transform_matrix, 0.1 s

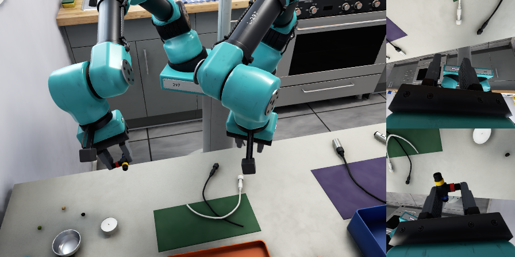R 773 -90 145, 2 29 -96, 49 -84 -24, 36. L 668 196 165, -37 3 -93, -10 -100 0, 36. Camera 1184 213 638, -73 -22 -65, -27 96 -2
right matrix: 0.870 0.492 0.016 0.773 0.467 -0.836 0.287 -0.090 0.155 -0.242 -0.958 0.145; gripper: 0.036
left matrix: 0.925 -0.095 -0.367 0.668 -0.089 -0.995 0.034 0.196 -0.368 0.001 -0.930 0.165; gripper: 0.036

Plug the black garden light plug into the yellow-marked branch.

right matrix: 0.714 0.699 0.027 0.766 0.654 -0.681 0.328 -0.100 0.248 -0.216 -0.944 0.150; gripper: 0.000
left matrix: 0.866 -0.139 -0.481 0.670 -0.121 -0.990 0.068 0.157 -0.486 -0.001 -0.874 0.134
